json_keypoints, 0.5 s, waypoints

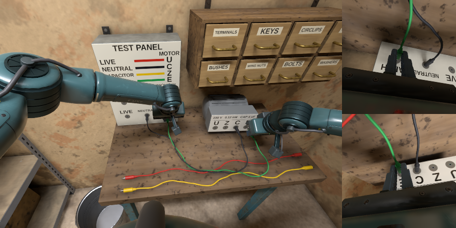R 474 -352 71, 50 -3 -87, 5 100 -1, 11. L 585 -41 70, 50 0 -87, 0 100 1, 11. Base. Head -6 41. Camera 113 -8 513, 75 -7 -66, -10 -100 0
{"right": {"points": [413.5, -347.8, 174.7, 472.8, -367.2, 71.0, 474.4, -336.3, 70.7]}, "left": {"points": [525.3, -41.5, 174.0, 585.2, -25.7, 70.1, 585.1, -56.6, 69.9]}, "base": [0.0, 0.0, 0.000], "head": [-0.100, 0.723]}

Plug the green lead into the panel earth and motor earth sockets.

{"right": {"points": [425.2, -349.7, 167.7, 484.8, -362.7, 63.9, 485.8, -342.8, 63.9]}, "left": {"points": [536.4, -40.7, 169.3, 596.2, -30.0, 65.3, 596.2, -50.4, 65.2]}, "base": [-0.1, 0.0, 0.000], "head": [-0.098, 0.722]}
